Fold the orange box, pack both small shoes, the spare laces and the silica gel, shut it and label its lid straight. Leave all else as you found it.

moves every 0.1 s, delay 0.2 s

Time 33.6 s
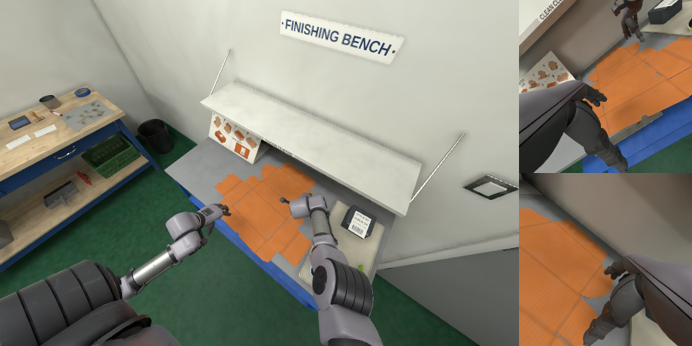C556 R551706341500600500561500579096t515488623i526605624m505606625r484606622l460602603e541608255 L454692315500600500439500421096t515512623i526395624m505394625r484394622l460398603e385638236 E538556

hold
E490503
E466509
E432519
E400527
E379533
E375534
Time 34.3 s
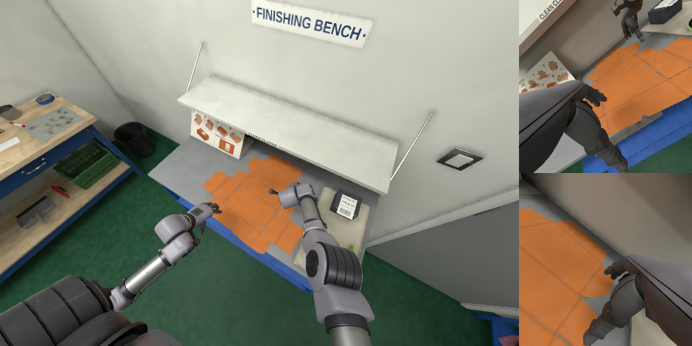C559 R532705349500600500547500588096t515488623i526605624m505606625r484606622l460602603e537607262 L441691307500600500453500412096t515512623i526395624m505394625r484394622l460398603e386638217 E528559

E389531
E417523
hold
hold
hold
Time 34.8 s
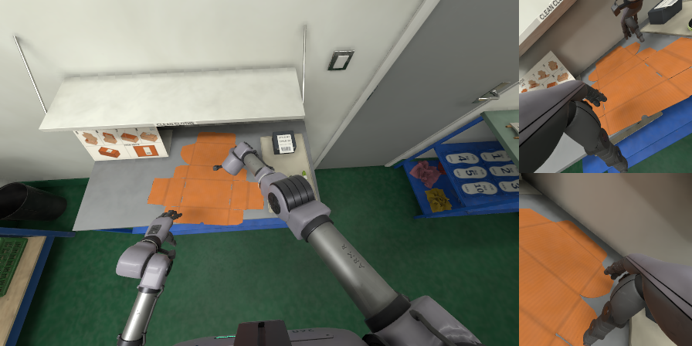C568 R465703351500600500490500600096t515488623i526605624m505606625r484606622l460602603e517605281 L412689266500600500510500400096t515512623i526395624m505394625r484394622l460398603e416636160 E495568

hold
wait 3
B498500500
B489500500
B475499500
B461499500
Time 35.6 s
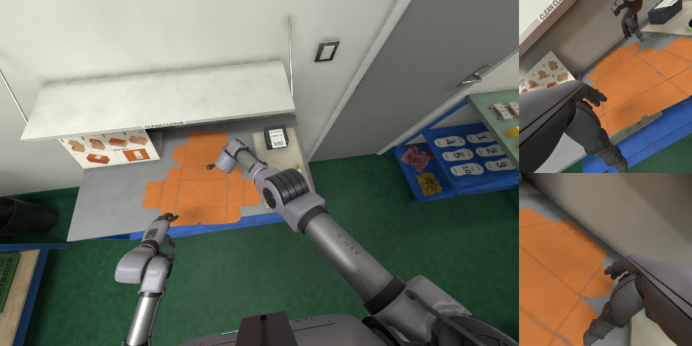C569 R460703350500600500486500599096t515488623i526605624m505606625r484606622l460602603e515605282 L411689262500600500514500401096t515512623i526395624m505394625r484394622l460398603e420636157 E492569

B450499501
B444499501
B442499501
B441498500
B448498500
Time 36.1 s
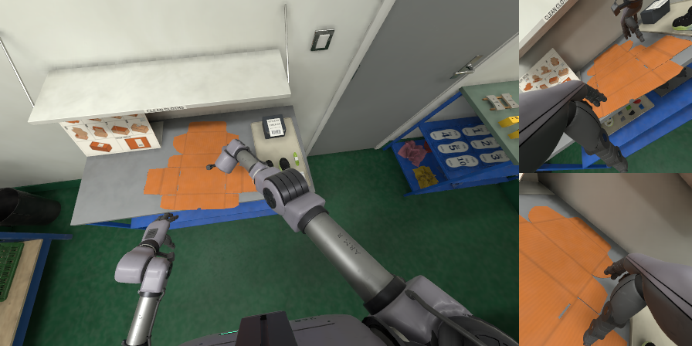C569 R460703349500600500486500599096t515488623i526605624m505606625r484606622l460602603e515605282 L411689262500600500514500401096t515512623i526395624m505394625r484394622l460398603e420636157 E492569

B457499501
B468500501
B482500500
hold
hold
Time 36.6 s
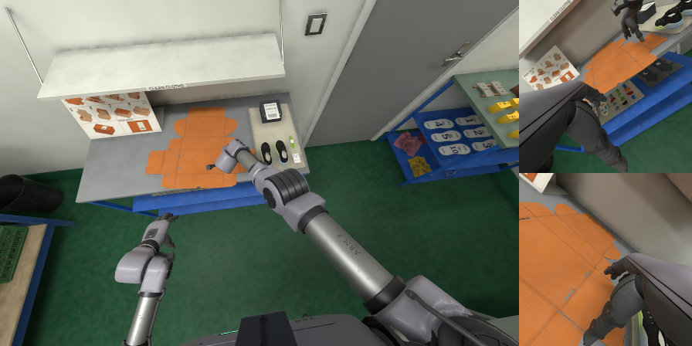C569 R460703349500600500486500599096t515488623i526605624m505606625r484606622l460602603e515605283 L411689262500600500514500401096t515512623i526395624m505394625r484394622l460398603e420636157 E492569

hold
hold
hold
hold
hold
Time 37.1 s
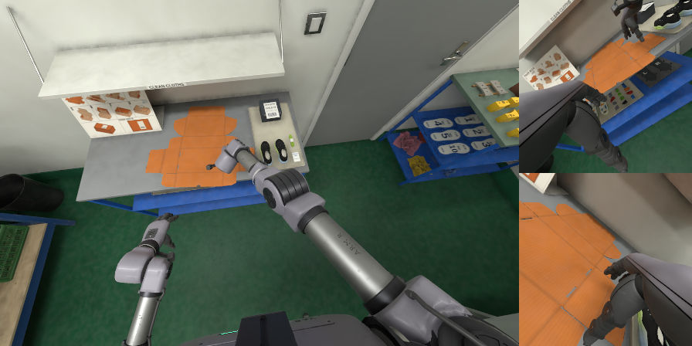C569 R460703349500600500486500599096t515488623i526605624m505606625r484606622l460602603e515605282 L411689262500600500514500401096t515512623i526395624m505394625r484394622l460398603e420636157 E492569

L500501501499501500500
L501503504498503500500
L503506508496506500500
L507509512494511500500
L512509517493516499500
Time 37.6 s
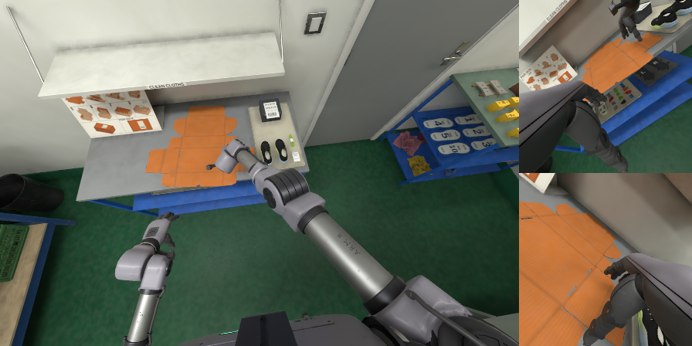C569 R460703349500600500486500599096t515488623i526605624m505606625r484606622l460602603e515605282 L411690263500600498511498401096t515512623i526395624m505394625r484394622l460398603e420637158 E492569

L517507523493521497500
L522503527494526496500
L528496531496532495500
L532489533499536493500
L533483535503539492500
